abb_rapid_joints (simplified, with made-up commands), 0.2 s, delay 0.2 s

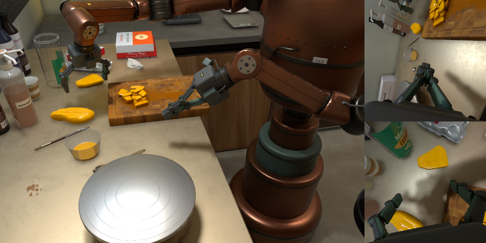R joints 56 66 -29 51 -132 103 95, 605 -657 960, -11 -34 -93, -95 31 0, 138. L joints 62 11 -52 95 36 -62 122, 646 -246 1014, 45 -66 -60, -42 43 -80, 0. Torso joints 400. Camera 1231 193 1526, -67 -45 -60, -56 83 0
T_ROB_R: MoveAbsJ [56.3,65.9,-29.3,50.9,-132.0,102.7,94.6], v10, fine, tool0;
T_ROB_R: g_MoveTo 138.0;
T_ROB_L: MoveAbsJ [61.6,11.1,-51.9,95.1,35.6,-61.9,121.9], v10, fine, tool0;
T_ROB_L: g_MoveTo 0.0;
Set_torso [399.5];

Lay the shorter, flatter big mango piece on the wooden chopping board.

T_ROB_R: MoveAbsJ [51.8,70.1,-28.4,54.8,-130.0,102.6,95.6], v150, fine, tool0;
T_ROB_R: g_MoveTo 120.0;
T_ROB_L: g_MoveTo 0.4;
